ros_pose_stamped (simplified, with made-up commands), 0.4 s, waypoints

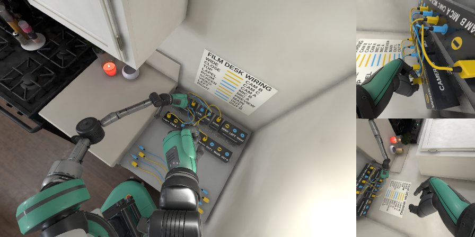R 471 117 598, 74 2 -67, -3 100 0, 16, tips 15 25 124, 15 68 125, 7 44 74, -10 40 66, -21 39 59. L 708 414 87, 66 35 -66, -56 82 -13, 4, tips 8 -34 123, 15 -62 126, 7 -45 63, -10 -44 56, -22 -42 51. Base. Camera 351 68 1028, 25 26 -93, 85 -52 8
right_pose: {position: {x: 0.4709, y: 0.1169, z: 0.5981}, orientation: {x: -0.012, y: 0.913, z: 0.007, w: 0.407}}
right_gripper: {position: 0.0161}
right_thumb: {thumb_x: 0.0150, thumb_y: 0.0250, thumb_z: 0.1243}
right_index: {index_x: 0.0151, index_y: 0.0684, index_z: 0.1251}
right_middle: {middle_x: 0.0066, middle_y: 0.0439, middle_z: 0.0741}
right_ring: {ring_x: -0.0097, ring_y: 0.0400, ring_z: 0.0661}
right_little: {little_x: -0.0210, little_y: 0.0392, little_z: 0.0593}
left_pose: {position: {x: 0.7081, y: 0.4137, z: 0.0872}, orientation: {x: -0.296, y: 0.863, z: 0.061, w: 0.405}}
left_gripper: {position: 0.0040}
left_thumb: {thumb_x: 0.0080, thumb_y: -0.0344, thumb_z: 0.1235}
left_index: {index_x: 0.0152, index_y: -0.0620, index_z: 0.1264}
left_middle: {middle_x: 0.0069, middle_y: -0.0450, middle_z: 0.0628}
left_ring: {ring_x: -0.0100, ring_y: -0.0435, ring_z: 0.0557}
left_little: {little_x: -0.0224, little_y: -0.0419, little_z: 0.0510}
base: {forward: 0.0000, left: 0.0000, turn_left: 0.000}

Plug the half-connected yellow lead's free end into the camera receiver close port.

right_pose: {position: {x: 0.4727, y: 0.1191, z: 0.5973}, orientation: {x: -0.013, y: 0.913, z: 0.006, w: 0.407}}
right_gripper: {position: 0.0159}
right_thumb: {thumb_x: 0.0147, thumb_y: 0.0247, thumb_z: 0.1242}
right_index: {index_x: 0.0149, index_y: 0.0686, index_z: 0.1249}
right_middle: {middle_x: 0.0066, middle_y: 0.0433, middle_z: 0.0735}
right_ring: {ring_x: -0.0098, ring_y: 0.0400, ring_z: 0.0660}
right_little: {little_x: -0.0216, little_y: 0.0393, little_z: 0.0590}
left_pose: {position: {x: 0.7079, y: 0.4176, z: 0.0786}, orientation: {x: -0.295, y: 0.865, z: 0.066, w: 0.400}}
left_gripper: {position: 0.0000}
left_thumb: {thumb_x: 0.0185, thumb_y: -0.0664, thumb_z: 0.1095}
left_index: {index_x: 0.0221, index_y: -0.0259, index_z: 0.1087}
left_middle: {middle_x: 0.0068, middle_y: -0.0450, middle_z: 0.0629}
left_ring: {ring_x: -0.0101, ring_y: -0.0437, ring_z: 0.0555}
left_little: {little_x: -0.0220, little_y: -0.0418, little_z: 0.0513}
base: {forward: 0.0000, left: -0.0001, turn_left: 0.000}
